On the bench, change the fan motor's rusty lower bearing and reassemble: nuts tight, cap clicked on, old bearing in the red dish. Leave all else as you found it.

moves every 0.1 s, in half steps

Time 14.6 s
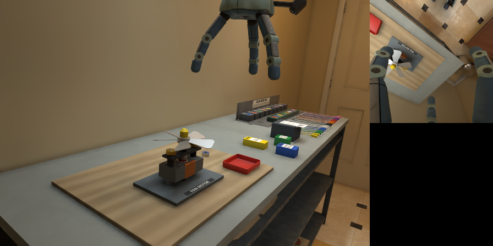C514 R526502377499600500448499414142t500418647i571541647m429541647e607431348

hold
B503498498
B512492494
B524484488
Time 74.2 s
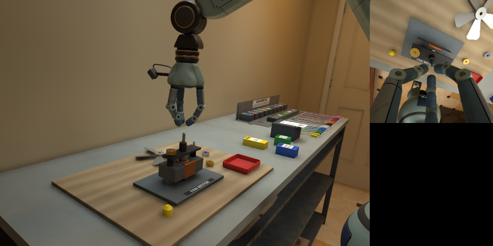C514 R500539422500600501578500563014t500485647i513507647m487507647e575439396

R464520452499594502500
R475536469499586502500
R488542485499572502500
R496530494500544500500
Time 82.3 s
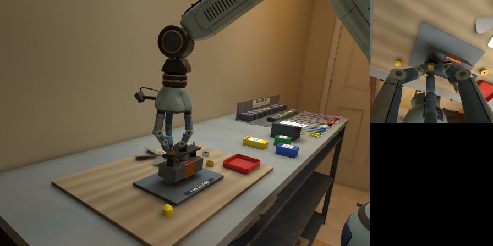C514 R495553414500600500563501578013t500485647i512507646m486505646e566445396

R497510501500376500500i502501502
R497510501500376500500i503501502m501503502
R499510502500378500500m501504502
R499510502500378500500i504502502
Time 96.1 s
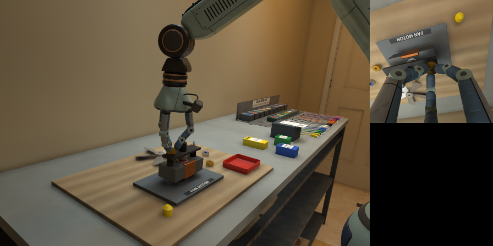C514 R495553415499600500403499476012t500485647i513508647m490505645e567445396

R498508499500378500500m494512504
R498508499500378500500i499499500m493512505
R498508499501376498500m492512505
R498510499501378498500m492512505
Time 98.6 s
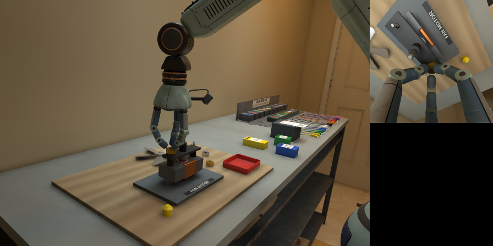C514 R494552414500600500462500408014t500485647i512507646m487508647e567445396

R500502500500612500500
R500502500500612500500
R500500500500612500500
R500500500500610500500
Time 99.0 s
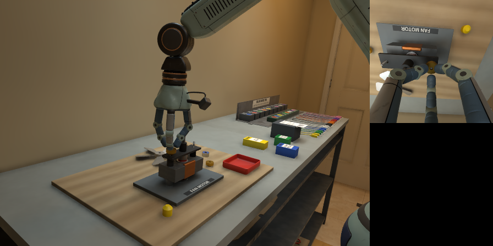C514 R494552414500600500406500466014t500485647i513508646m487507647e567445396

R500500500500612500500
R500502500500610500500
R500500500500612500500
R500500500500614500500
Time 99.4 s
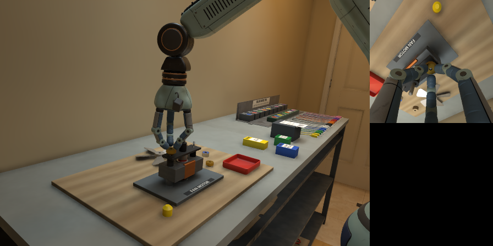C514 R494552414500600500407500537014t500485647i513508646m487507647e567445396

R500500500500610500500
R500502500500612500500
R500500500500612500500
R500500500502612501500
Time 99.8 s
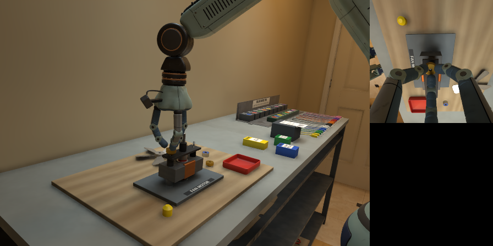C514 R494552414500600500475500597014t500485647i513508646m487507647e567445396

R500500500502610501500
R500504500500584500500
R500510500500538500500
R500512500500480500500
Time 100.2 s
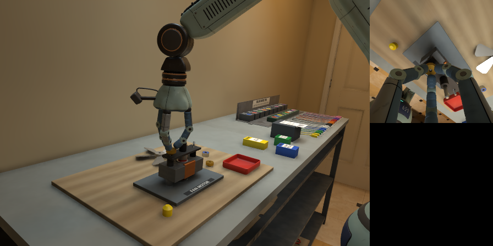C514 R495553415500600500532500595014t500485647i513508646m488507646e567445396

R498510499500426500500
R498510499500396500500m498501501
R498510499500388500500
R498510499498384499500m498502502
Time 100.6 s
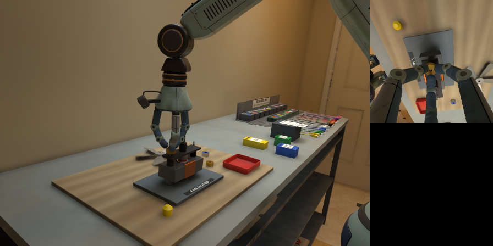C514 R494553414500600500469499595013t500485647i513508646m488506645e567445396

R500508500498384499500
R500508500500386500500m498503502
R500508500500386500500
R500510500498386499500m497504503
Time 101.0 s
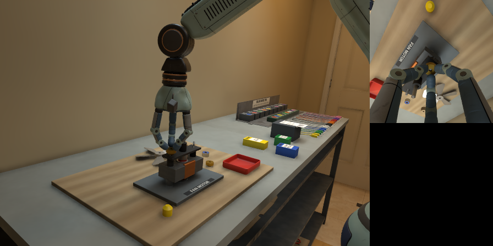C514 R494553414499600500409499541013t500485647i513508646m488506645e567445396

R499510502498386499500m496504503
R499508502500386500500
R499508502500384500500
R499508502501386498500t500499500m494505504
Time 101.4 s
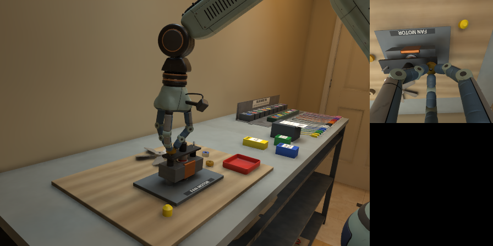C514 R494553414499600500409499459012t500486646i513508646m490506645e567445396

R500508500501388498500m493505504
R500508500500386500500
R500508500498386499500m492505504
R499508502501386498500m491506504
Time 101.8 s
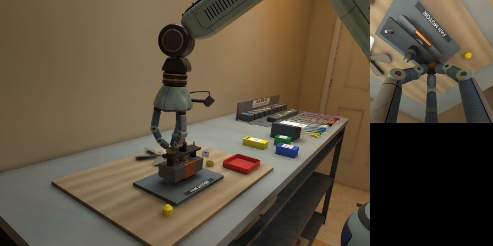C514 R494553414499600500469499405013t500485646i513509647m490506645e567445396

R499508502501386498500i499498500m491506505
R500508500501386498500m490506505
R500510500501386498500i499496500
R500510500500386500500m490505504
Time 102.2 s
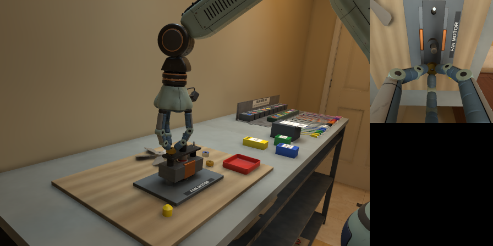C514 R494553414499600500548500412014t500485646i513509647m489507646e567445396

R500510500500384500500i499496499m490505505
R499510502501414498500i499496499m489505505
R500510500501458498500i499496499
Rm491506504
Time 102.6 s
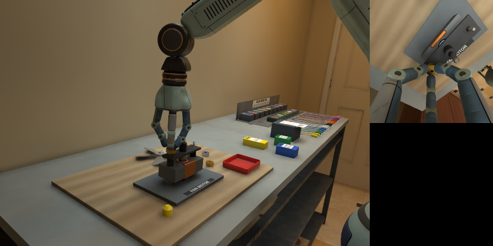C514 R494552415499600500589501454014t500485646i513507647m487507647e567445396

hold
Ri499498499
R500506500
R501500498t500499500i500499499m491508504
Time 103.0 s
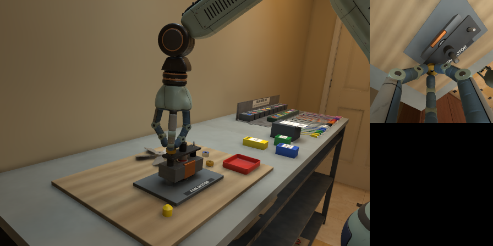C514 R494552415499600500589501454014t500485646i513506647m486507647e567445396

R501498498500528500500t500490500i509505499m482513503
R501500498500576500500i509506499m488508500
R500500500500578500500i508506500m498500497
R500500500500538500500m505496497
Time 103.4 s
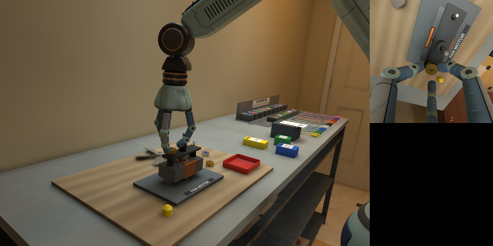C514 R495552414499600500565500424037t500475646i521511646m473517649e567445396

R500508500i501502501
R500520500t500501500m503498499
R500522500t500505500i497499501m505497500
Ri496498500
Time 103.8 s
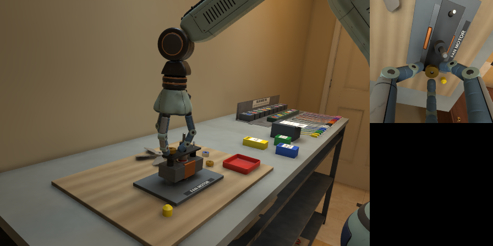C514 R495555414499600500562500421033t500476646i521512647m478513647e566446396

Rt500505500i496497500m505497500
Rt500505500i495497500m505497500
Rt500505500m505497500
Rt500501499i499499499m502499499
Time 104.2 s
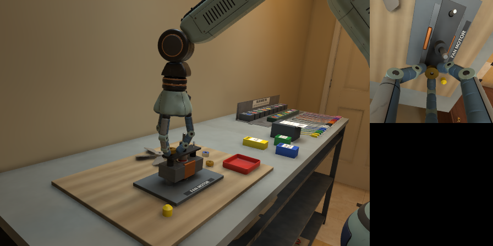C514 R495555414499600500562500422024t500481647i518510647m483510648e566446396

Rt500504497i494496496m507496496
Rt500508495i488493493m512493493
Rt500511495i485492492m514492492
Ri486493493m513492493
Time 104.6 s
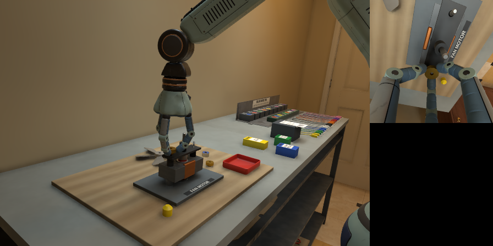C514 R495556414499600500562500422022t500482646i517509646m484510646e566446396

hold
R500498500
R500496500
R500494500
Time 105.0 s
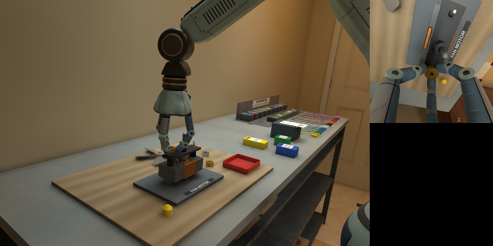C514 R495555414499600500562500422021t500482646i517509646m484510646e566445396

R500494500
R500494500
R500488500
R500478500
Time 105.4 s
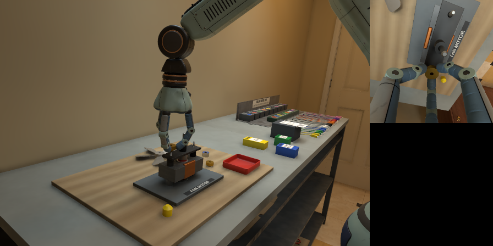C514 R494553414499600500562500422021t500482646i517509646m484510646e567445396

R500480500
R500490500
hold
hold
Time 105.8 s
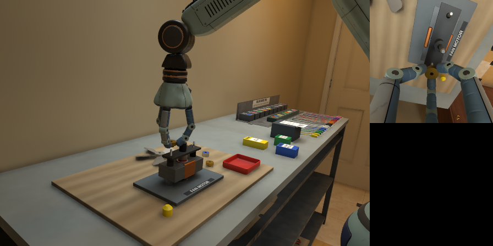C514 R495551414499600500562500422021t500482646i517509646m484510646e568444396

R490498488501522498500
R480496477501548498500t500509496i488494494m511492494
R468510461500572500500t500508497i488494495
R460526451502590501500m511493495
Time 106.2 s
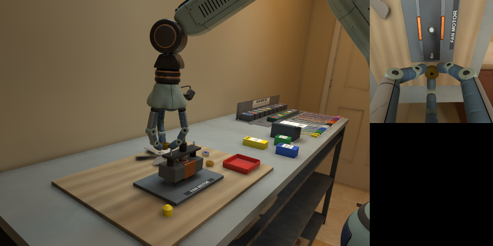C514 R490552408500600500526500403021t500482646i517509646m484509646e565446394

R458540450502600501500i489494495
R459546452500602500500i489495495m511494495
R464554457499604502500
R468558461501604503500
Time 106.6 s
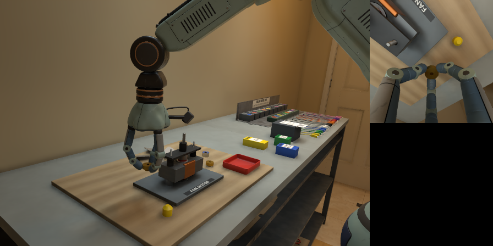C514 R482561399501600500461500408021t500482646i517509646m484509646e556453391

R475564469502602501500
R480566477500598500500
R488558487499576502500
R496544496499550502500
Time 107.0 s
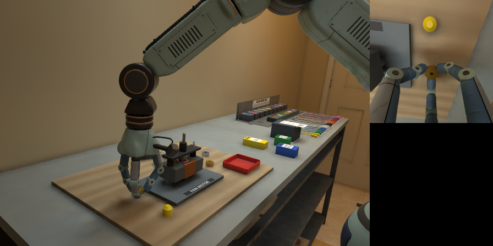C514 R478575394501600500411501454021t500482646i517509646m484509646e548461389

R499534497499526502500
R500526500t500506497i492496496m508495496
R500514500t500502499i497498499m503498499
Rt500499500i501501500m499501500
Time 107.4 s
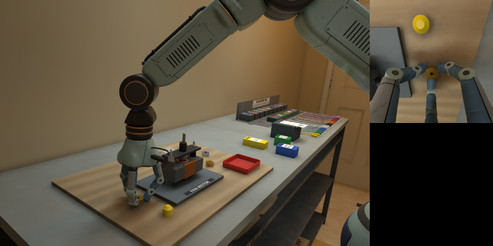C514 R478580394500600500407500464022t500481646i517510646m483509647e546464389

Rt500497500i503502500m497502500
Rt500496500i504502500m496502500
Rt500496500i503502500
Rm497501500
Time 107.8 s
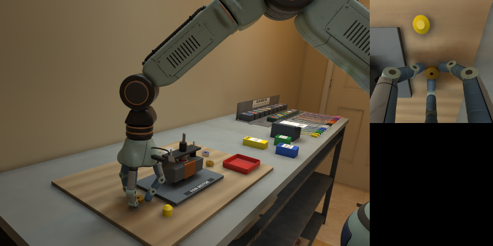C514 R478580394500600500407500464032t500477646i521512646m479512647e546464389

Rt500498500
Rm499501500
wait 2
R500474500
R503444504i499499500m502499500
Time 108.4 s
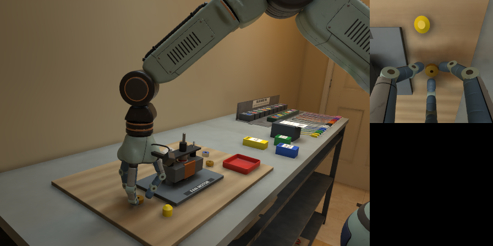C514 R478576394500600500407500464033t500476646i521512646m478512647e547463389

R513416513i500500501m501500500
R524402528i500500501
R536402543i500501500
R547408557m499500500
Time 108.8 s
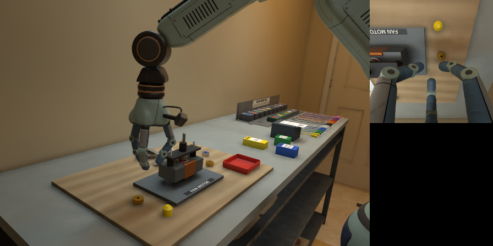C514 R484556401500600500407500464032t500476646i521512647m479512647e557452391

R555420568i500500499
R560432573
R563446575
R561458571501498498500
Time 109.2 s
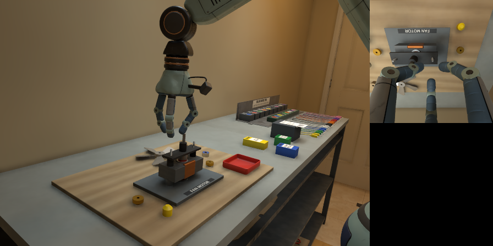C514 R495543415499600500407499464033t500476646i521512646m479512647e571442395

R546480555
R528498537
R513504518
hold
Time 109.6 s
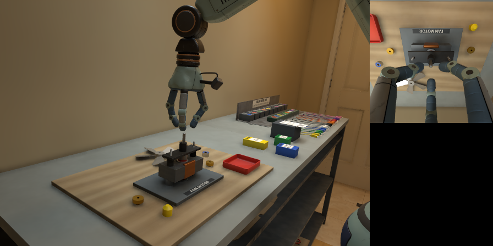C514 R502541424500600500407500463033t500476646i521512646m479512647e575440397

hold
hold
R500524500
R499548502
R497556501500502500500
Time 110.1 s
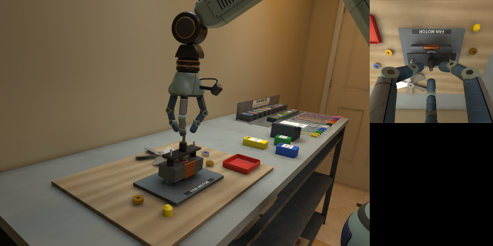C514 R502546424500600500407500463033t500476646i521512646m479512647e573441398

R500550500
R501540498
R500528500
R500514500
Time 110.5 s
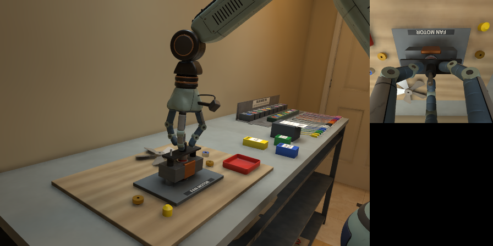C514 R502555424500600500407500464033t500476646i521512646m479512647e570444400

hold
hold
R500500500t500504500i496498500m505498500
hold
